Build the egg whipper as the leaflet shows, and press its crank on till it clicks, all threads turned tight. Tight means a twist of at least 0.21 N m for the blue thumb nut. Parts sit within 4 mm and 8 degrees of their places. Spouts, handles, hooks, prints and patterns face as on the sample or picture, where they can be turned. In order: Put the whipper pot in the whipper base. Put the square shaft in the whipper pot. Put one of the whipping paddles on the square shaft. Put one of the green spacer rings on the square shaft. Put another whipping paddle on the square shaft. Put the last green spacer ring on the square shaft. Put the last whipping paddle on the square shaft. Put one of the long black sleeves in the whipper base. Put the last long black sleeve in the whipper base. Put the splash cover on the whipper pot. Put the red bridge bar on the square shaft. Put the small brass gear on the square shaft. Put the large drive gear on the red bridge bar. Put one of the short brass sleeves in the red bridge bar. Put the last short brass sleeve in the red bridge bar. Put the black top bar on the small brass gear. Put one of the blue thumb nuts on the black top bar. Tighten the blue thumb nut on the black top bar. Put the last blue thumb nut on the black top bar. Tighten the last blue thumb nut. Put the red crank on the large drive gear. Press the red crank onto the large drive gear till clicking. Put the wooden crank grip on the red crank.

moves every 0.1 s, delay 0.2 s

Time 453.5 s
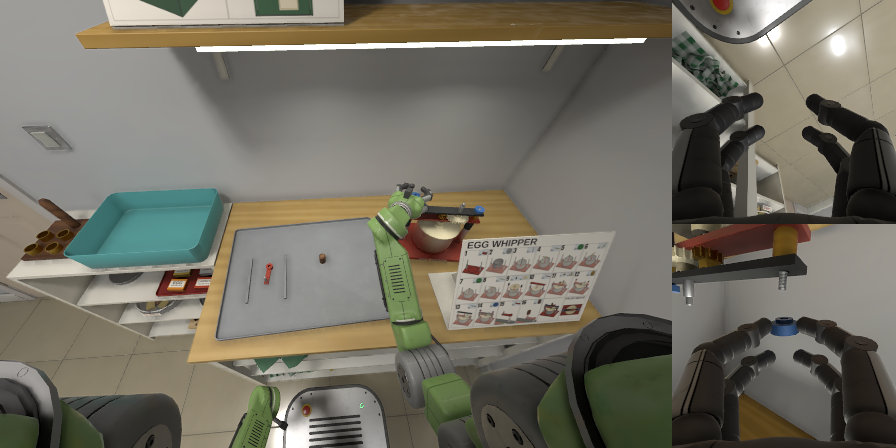C551 R561628384553527581416504554022t518482647i518520646m482517646r482483646e543641264 L434771249477597489455479413040t518528647i518472647m482472647r482528647e450647212

Ri499496499m500501500
Rt500502499i499497499r500498500
Ri499497499r500498500
Ri499497499m500501500
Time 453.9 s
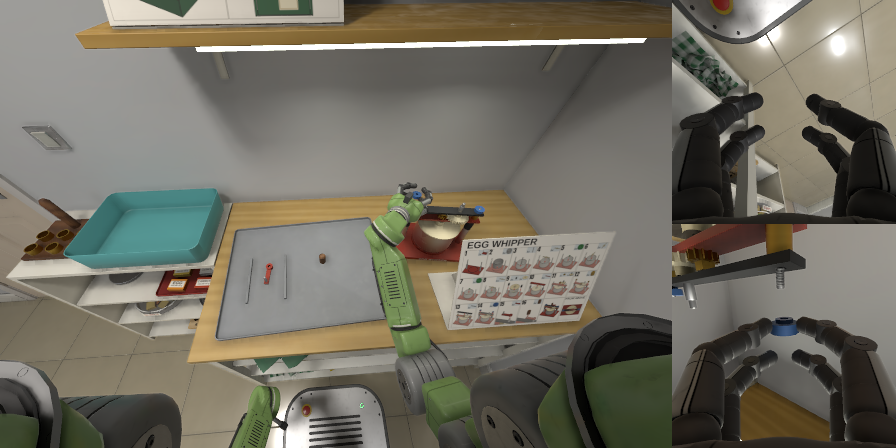C551 R562628384555521581417499556022t518482647i518519646m482516646r482485645e543641263 L434771249477597489455479413040t518528647i518472647m482472647r482528647e450647212

Ri499497500r500499501
R502500499t500503499i499495499m500499500r500502500
Rt500504499i499493498m500497499r500503499
Ri499494498r500503499
Ri499495498m500499500r500501500
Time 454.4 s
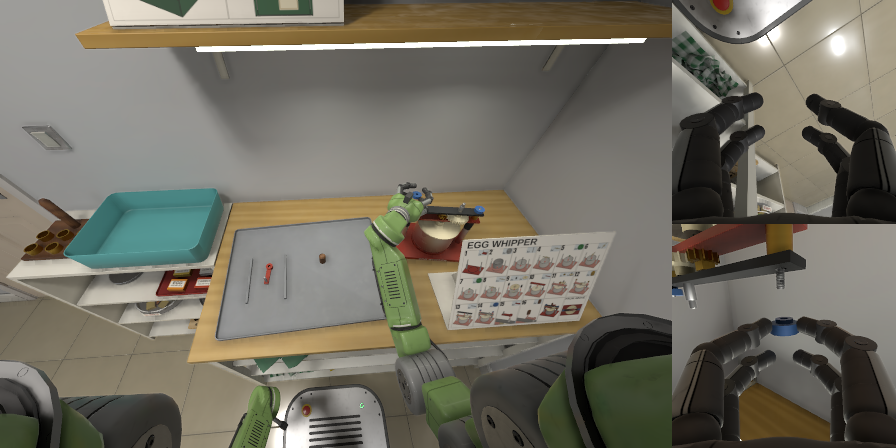C551 R562628384555522581417500556021t518482646i518519647m482516646r482484646e543641263 L434771249477597489455479413040t518528647i518472647m482472647r482528647e450647212

Rt500503500i499496499m500501501r500499501
Rt500502499i499497499m500502501r500498501
R501500499i499497499
R501502500t500502499i499497499m500502500r500498500
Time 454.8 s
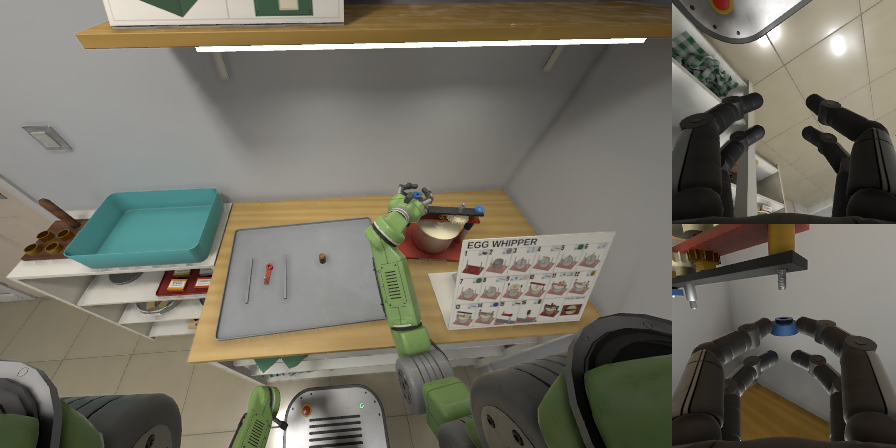C551 R562628384555522581417500556021t518482647i518519647m482515646r482485646e543641263 L434771249477597489455479413040t518528647i518472647m482472647r482528647e450647212

R501506500i499497499
R501510500i499498499
R501511500i499498499
R501509500i499497499
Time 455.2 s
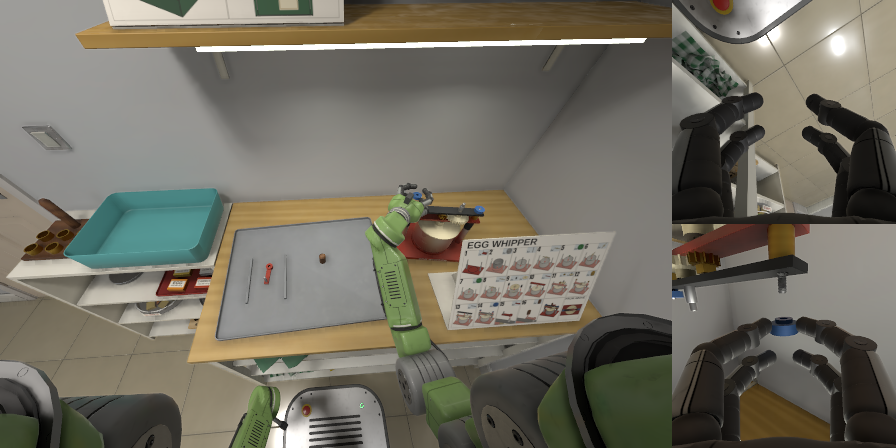C551 R563630384555522581417500556022t518482647i518519647m482517646r482483646e544642262 L434771249477597489455479413040t518528647i518472647m482472647r482528647e450647212

R501506499t500503499i499495499m500499500r500501500
Rt500504499i499494499m500498500r500503500
Ri499494499
Rt500503499i499496499r500501500
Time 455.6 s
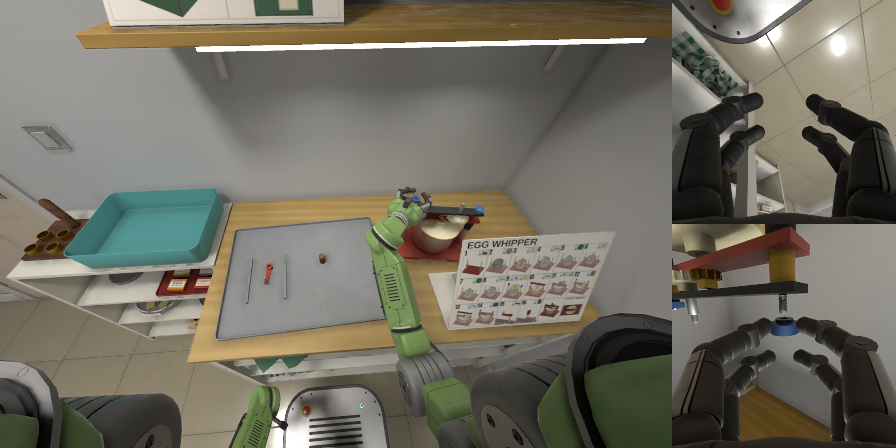C551 R563634384555522581417500556021t518482647i518519646m482517646r482483646e544642261 L434771249477597489455479413040t518528647i518472647m482472647r482528647e450647212

Ri499496499
R500500499t500502499i499497499m500501500r500498500
R500502499i499497499
R500503499i499498499m500502500
R500503499i499498499r500499500
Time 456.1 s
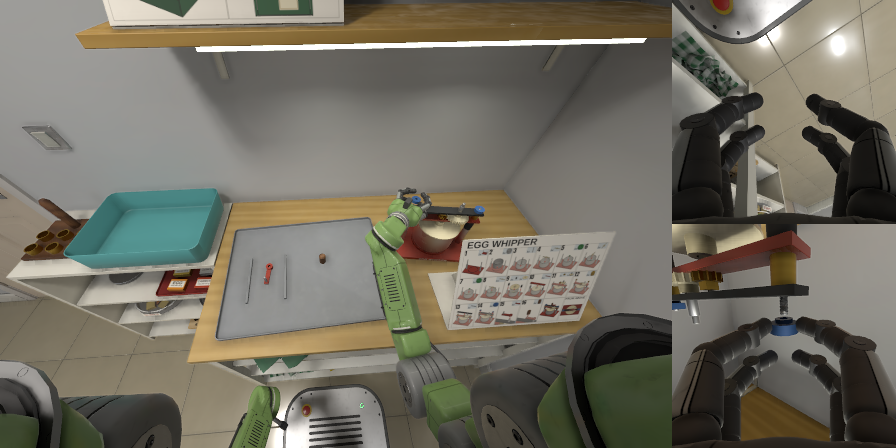C551 R563634384555522581417500556021t518482647i518519647m482516646r482485646e544642261 L434771249477597489455479413040t518528647i518472647m482472647r482528647e450647212

Ri499497499
R500498499i499497499
R500499499t500503500i499495499m500498500r500502500
R500502500t500504499i499494498m500497499r500503499
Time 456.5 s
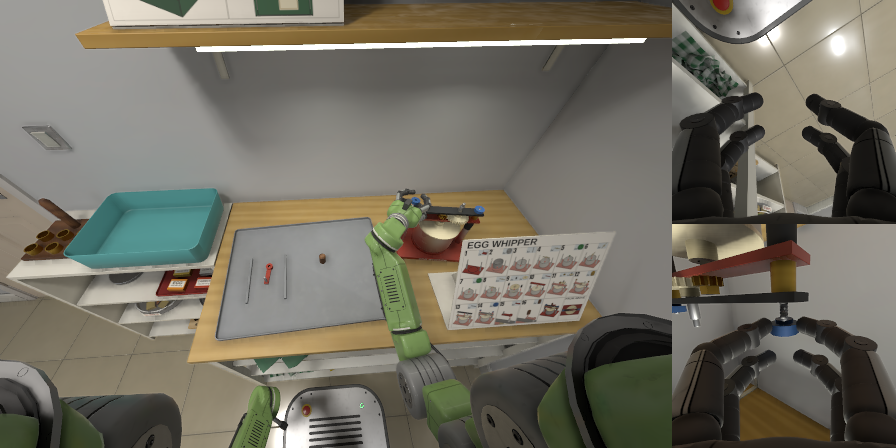C551 R563635384555522581417500556022t518482646i518520647m482517646r482483646e544643261 L434771249477597489455479413040t518528647i518472647m482472647r482528647e450647212

R500504500i499493498
Ri499495499m500499500
Rt500503499i499496499r500499500
Rt500497501i500503501m500504502r500496502
